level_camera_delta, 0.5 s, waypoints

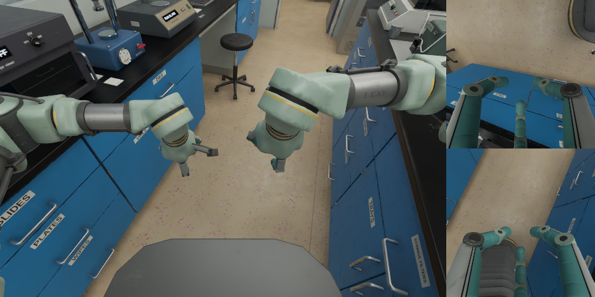R 120 384 335, 11 91 41, 91 7 -40, 38, tips 0 -27 146, 23 14 147, -23 14 147. L -115 479 388, -4 94 33, 23 33 -92, 48, tips 0 32 146, 28 -16 147, -28 -16 146. Base. Head 0 48. Camera 1384, 0 75 66, 100 0 0

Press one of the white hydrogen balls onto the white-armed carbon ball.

R500499499500500500501t500500500i500500500m500500500 L495641520485422465500t500500500i500500500m500500500 B500500500
